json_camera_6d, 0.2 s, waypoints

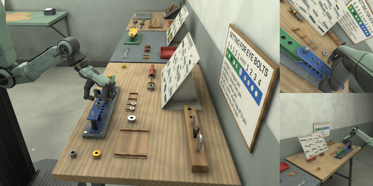R -175 40 991, -8 94 34, 99 11 -6, 28, tips 22 23 129, 22 89 130, 8 52 89, -13 49 79. Base. Camera 626, -1 -86 -50
{"arm": {"position": [-0.175, 0.040, 0.991], "rotation": [0.093, -0.335, 0.937, 0.993, 0.106, -0.061], "gripper": 0.028, "thumb": [0.022, 0.023, 0.129], "index": [0.022, 0.089, 0.130], "middle": [0.008, 0.052, 0.089], "ring": [-0.013, 0.049, 0.079]}, "base": [0.000, 0.000, 0.000]}

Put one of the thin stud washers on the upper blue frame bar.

{"arm": {"position": [-0.175, 0.039, 0.991], "rotation": [0.093, -0.335, 0.937, 0.993, 0.106, -0.061], "gripper": 0.029, "thumb": [0.022, 0.023, 0.129], "index": [0.022, 0.089, 0.130], "middle": [0.008, 0.052, 0.090], "ring": [-0.013, 0.049, 0.079]}, "base": [0.000, 0.000, 0.000]}
